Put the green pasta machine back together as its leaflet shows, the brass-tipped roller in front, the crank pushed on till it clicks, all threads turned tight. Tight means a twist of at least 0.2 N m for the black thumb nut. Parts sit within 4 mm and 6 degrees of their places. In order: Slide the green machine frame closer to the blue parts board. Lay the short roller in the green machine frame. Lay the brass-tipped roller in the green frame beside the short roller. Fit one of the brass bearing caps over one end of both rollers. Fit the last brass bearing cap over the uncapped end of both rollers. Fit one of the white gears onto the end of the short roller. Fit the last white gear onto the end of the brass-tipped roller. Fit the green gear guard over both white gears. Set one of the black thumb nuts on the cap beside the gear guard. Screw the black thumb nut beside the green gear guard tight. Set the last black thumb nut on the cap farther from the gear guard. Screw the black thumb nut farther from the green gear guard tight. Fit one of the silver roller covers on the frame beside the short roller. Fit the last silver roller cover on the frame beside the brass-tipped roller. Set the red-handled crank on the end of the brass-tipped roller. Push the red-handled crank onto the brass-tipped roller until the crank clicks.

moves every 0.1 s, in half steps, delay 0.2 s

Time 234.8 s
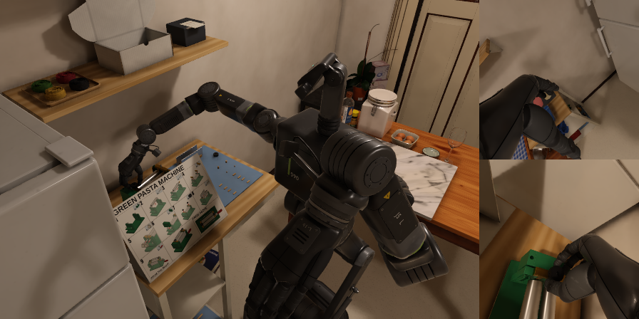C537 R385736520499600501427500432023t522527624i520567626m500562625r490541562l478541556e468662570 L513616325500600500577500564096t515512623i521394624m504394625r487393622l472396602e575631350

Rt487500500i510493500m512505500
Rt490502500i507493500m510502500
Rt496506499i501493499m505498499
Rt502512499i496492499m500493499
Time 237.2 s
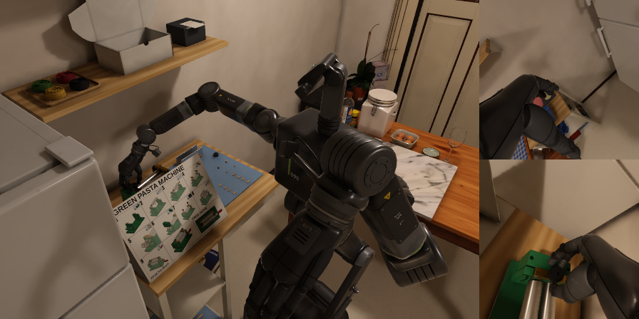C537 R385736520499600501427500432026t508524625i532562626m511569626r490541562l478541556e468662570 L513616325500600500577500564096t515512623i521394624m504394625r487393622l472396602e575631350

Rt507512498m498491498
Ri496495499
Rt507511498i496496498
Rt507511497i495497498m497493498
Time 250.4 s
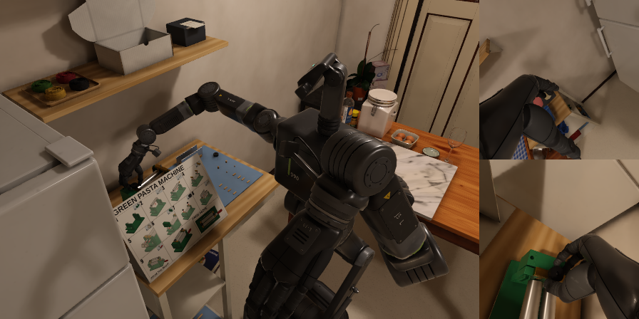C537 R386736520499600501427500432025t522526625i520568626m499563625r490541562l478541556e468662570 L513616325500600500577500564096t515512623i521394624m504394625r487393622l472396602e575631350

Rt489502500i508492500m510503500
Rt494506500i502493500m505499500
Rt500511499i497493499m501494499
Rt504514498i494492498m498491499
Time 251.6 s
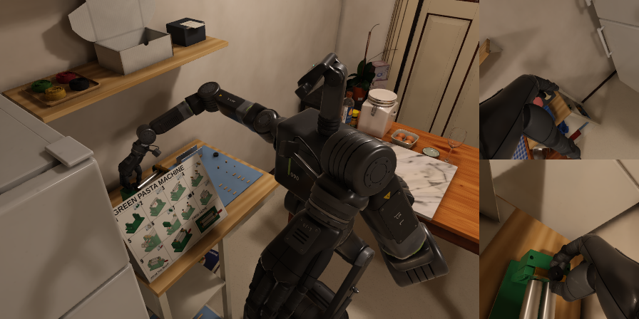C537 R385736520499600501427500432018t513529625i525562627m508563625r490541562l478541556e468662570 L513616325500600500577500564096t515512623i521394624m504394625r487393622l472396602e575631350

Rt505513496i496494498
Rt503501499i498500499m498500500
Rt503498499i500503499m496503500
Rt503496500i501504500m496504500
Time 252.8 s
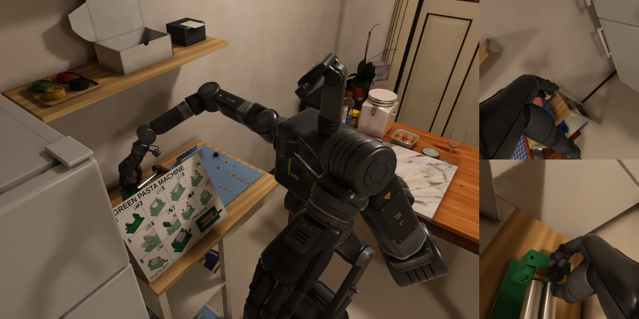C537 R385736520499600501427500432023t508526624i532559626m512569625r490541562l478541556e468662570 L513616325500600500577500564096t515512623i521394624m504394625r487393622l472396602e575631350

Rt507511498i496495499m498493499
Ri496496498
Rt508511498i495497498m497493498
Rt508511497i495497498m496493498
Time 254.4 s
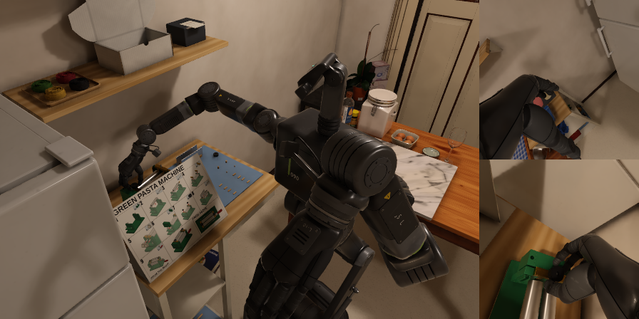C537 R386736520499600501427500432026t519525624i524567626m502565625r490541562l478541556e468662570 L513616325500600500577500564096t515512623i521394624m504394625r487393622l472396602e575631350

Rt496506499i501493499m504498499
Rt501512499i496492499m500493499
Rt504514498i494492499m498491499
Rt506511499i495495499m498492499
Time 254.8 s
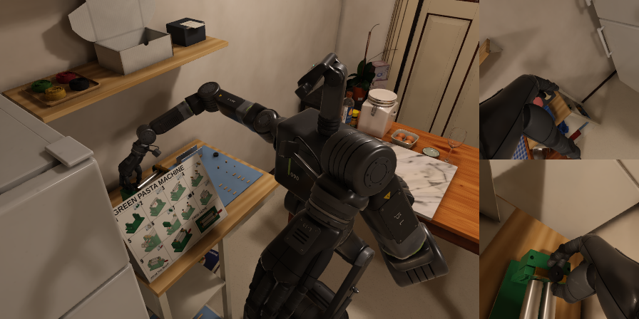C537 R385736520499600501427500432020t508528624i531559626m512567625r490541562l478541556e468662570 L513616325500600500577500564096t515512623i521394624m504394625r487393622l472396602e575631350

Rt507511498
Rt508511498i496496498m498493498
Rt508511497i496496498m497493498
Rt508512497i495496498m495493498
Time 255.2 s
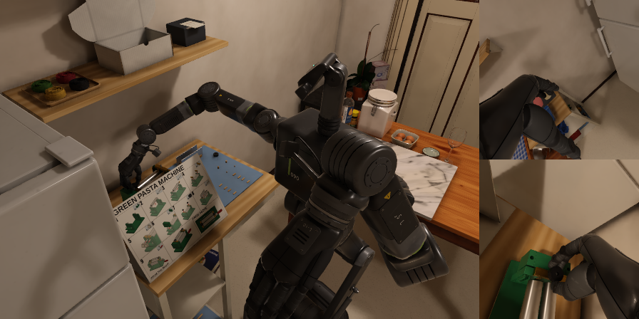C537 R385736520499600501427500432017t509529625i528559627m511564625r490541562l478541556e468662570 L513616325500600500577500564096t515512623i521394624m504394625r487393622l472396602e575631350

Rt508512497i494496498m495492498
Rt507513497i494496498m495492498
Rt506513497i495495498m497492498
Rt505513496i496494498
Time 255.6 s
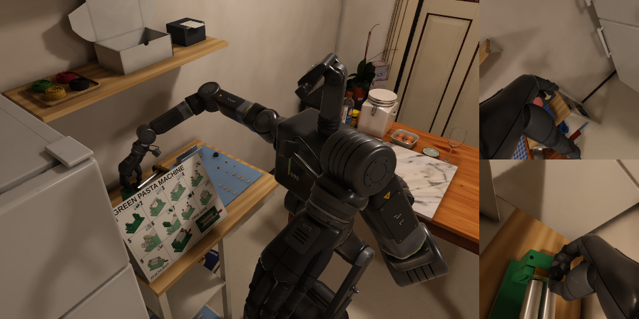C537 R385736520499600501427500432018t515529625i523563627m506562625r490541562l478541556e468662570 L513616325500600500577500564096t515512623i521394624m504394625r487393622l472396602e575631350

Rt504500499i498501499m498500500
Rt504497500i500503500m496503500
Rt503496500i502504500m496504500
Rt498496500i505501500m500505500
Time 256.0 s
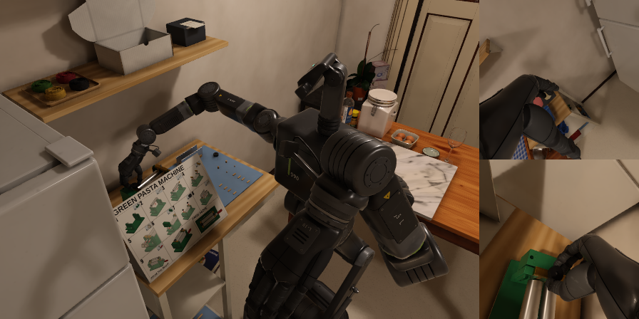C537 R385736520499600501427500432019t520528625i519566626m502560625r490541562l478541556e468662570 L513616325500600500577500564096t515512623i521394624m504394625r487393622l472396602e575631350

Rt492497500i508498500m506506500
Rt487499500i510494500m511506500
Rt488501500i509492500m511504500
Rt493505499i504493499m507500499
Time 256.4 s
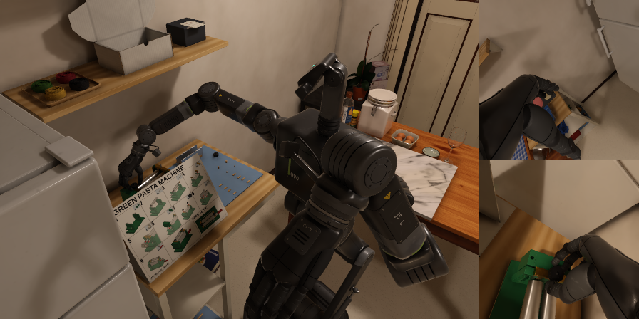C537 R386736520499600501427500432027t517524625i526567626m504566625r490541562l478541556e468662570 L513616325500600500577500564096t515512623i521394624m504394625r487393622l472396602e575631350

Rt500510499i498493499m502495499
Rt504514498i494492499m498491499
Rt507512498i495494499m498491499
Ri496495498
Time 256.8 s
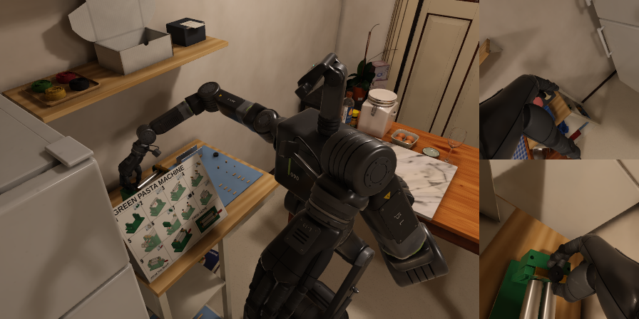C537 R386736520499600501427500432018t508529624i531558626m512566625r490541562l478541556e468662570 L513616325500600500577500564096t515512623i521394624m504394625r487393622l472396602e575631350

Rt507511498i496496498m498493498
Rt507511497i495496498m497493497
Rt508511497i494496498m496493498
Rt508512497i494496498m495493498
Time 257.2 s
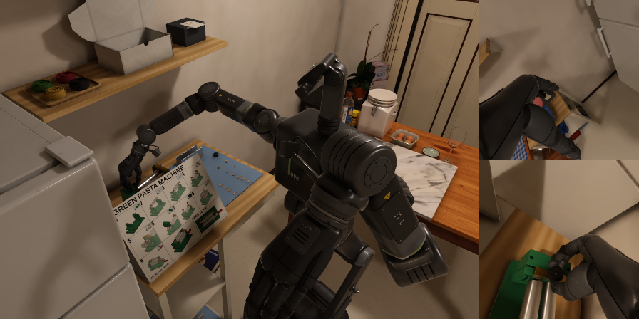C537 R385736520499600501427500432017t510529625i528559626m511564625r490541562l478541556e468662570 L513616325500600500577500564096t515512623i521394624m504394625r487393622l472396602e575631350

Rt508513497i494496498m495492498
Rt507513497i495495498m496492498
Ri496495498m497492498
Rt504501499i498500499m498499500
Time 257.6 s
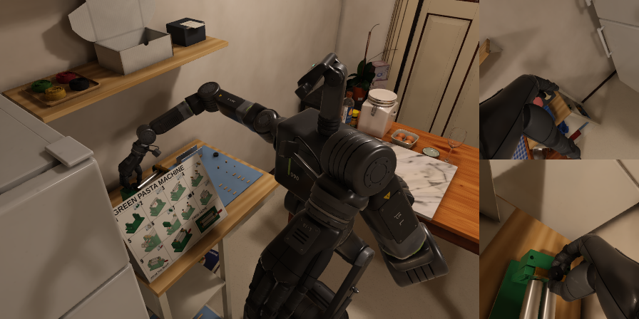C537 R385736520499600501427500432018t516529625i522563626m505561625r490541562l478541556e468662570 L513616325500600500577500564096t515512623i521394624m504394625r487393622l472396602e575631350

Rt504498499i500502499m497502500
Rt504496500i501504500m496504500
Rt501497500i503502500m498505500
Rt494497500i506499500m504506500
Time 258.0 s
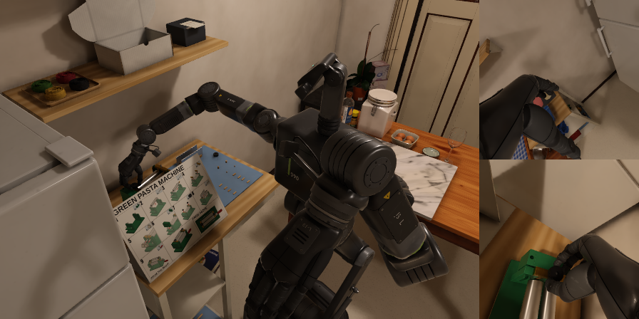C537 R385736520499600501427500432021t521527624i519566626m501561625r490541562l478541556e468662570 L513616325500600500577500564096t515512623i521394624m504394625r487393622l472396602e575631350

Rt488498500i510495500m510506500
Rt486500500i510493500m512505500
Rt491503500i506493500m508501500
Rt498508499i500493499m503497499
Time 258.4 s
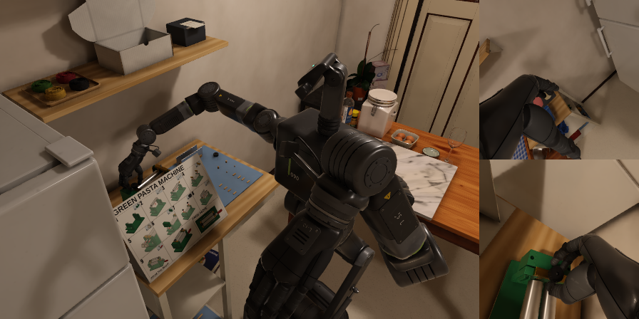C537 R386736520499600501427500432027t513524625i528565626m507568625r490541562l478541556e468662570 L513616325500600500577500564096t515512623i521394624m504394625r487393622l472396602e575631350

Rt503513498i495492499m499492499
Rt504514498i494492499m498491499
Rt506511498i495495499m498493499
Rt507511498i496496498m498493498
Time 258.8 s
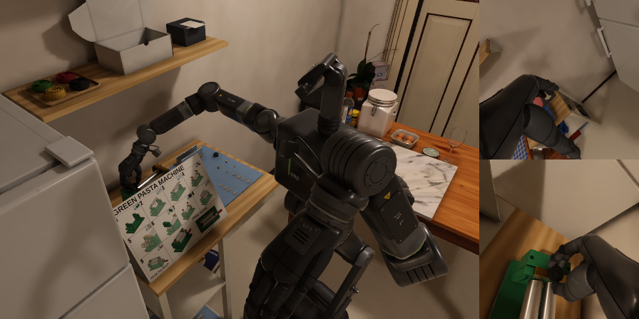C537 R386736520499600501427500432017t508529624i530558626m512565625r490541562l478541556e468662570 L513616325500600500577500564096t515512623i521394624m504394625r487393622l472396602e575631350

Rt508511498i496496498
Rt508511497i495497498m497493498
Rt508512497i494496498m495493498
Rt508512497i494496498m495492498
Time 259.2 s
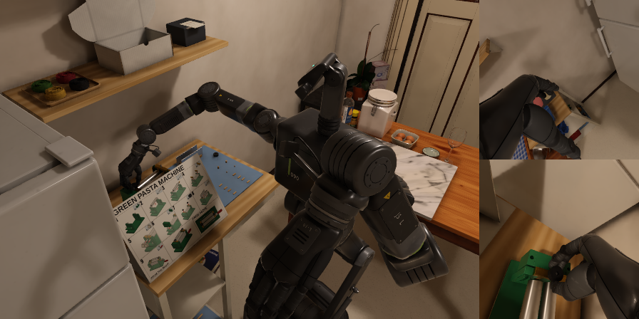C537 R385736520499600501427500432018t511529625i527560626m511564625r490541562l478541556e468662570 L513616325500600500577500564096t515512623i521394624m504394625r487393622l472396602e575631350

Rt507513497i495495498m496492498
Rt506513496i495495498m497492498
hold
Rt504500499i499501499m497501500
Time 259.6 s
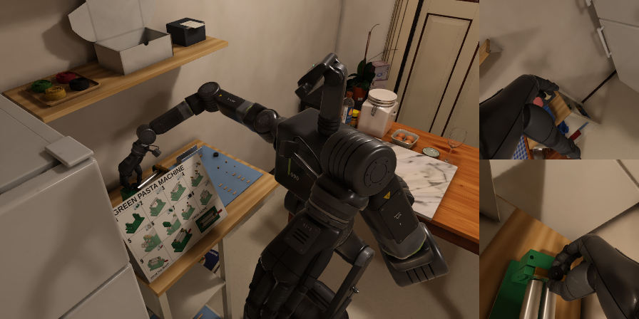C537 R385736520499600501427500432018t517529625i521564626m505560625r490541562l478541556e468662570 L513616325500600500577500564096t515512623i521394624m504394625r487393622l472396602e575631350

Rt503496500i501504500m496504500
Rt502496500i502503500m497505500
Rt497496500i505501500m501506500
Rt491497500i509497500m507506500
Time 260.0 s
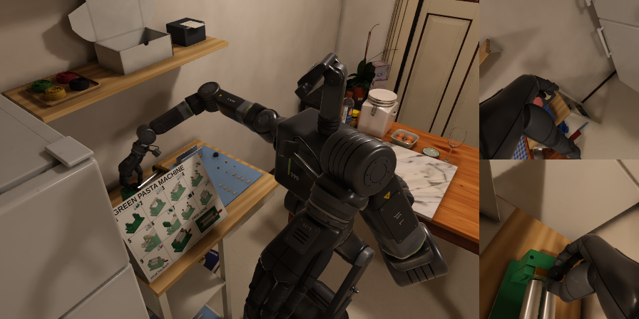C537 R385736520499600501427500432022t522527624i520567626m500561625r490541562l478541556e468662570 L513616325500600500577500564096t515512623i521394624m504394625r487393622l472396602e575631350

Rt487499500i511493500m511506500
Rt489502500i508492500m510503500
Rt495506500i502493500m506499500
Rt500511499i496493499m501494499
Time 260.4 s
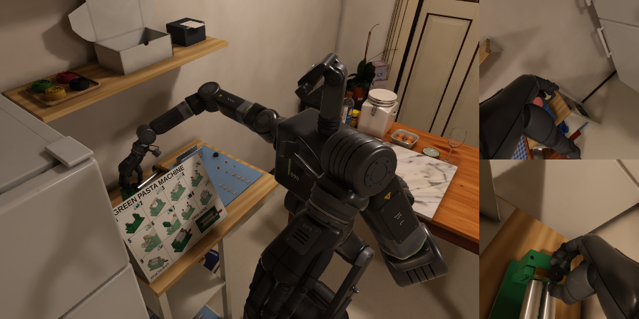C537 R385736520499600501427500432027t511524625i531563626m509569625r490541562l478541556e468662570 L513616325500600500577500564096t515512623i521394624m504394625r487393622l472396602e575631350

Rt504514498i494492498m499491499
Rt506512498i495495498m498491498
Rt507511498
R502498499i496496498m498493498
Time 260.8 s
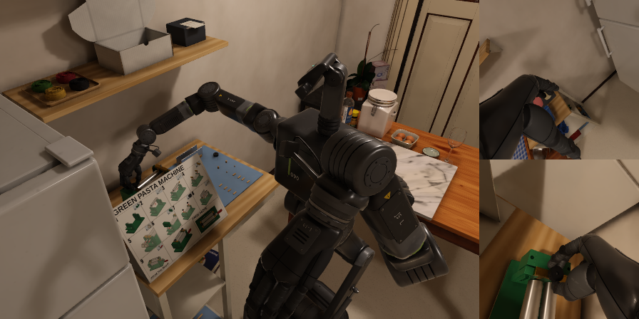C537 R386736520499600501427500432017t508530625i529558626m512565625r490541562l478541556e468662570 L513616325500600500577500564096t515512623i521394624m504394625r487393622l472396602e575631350

Rt508511497i496496498m497493498
Rt508512497i495496498m495493498
Rt508512496i494496498m495492498
Rt508513496i494496498m495492498
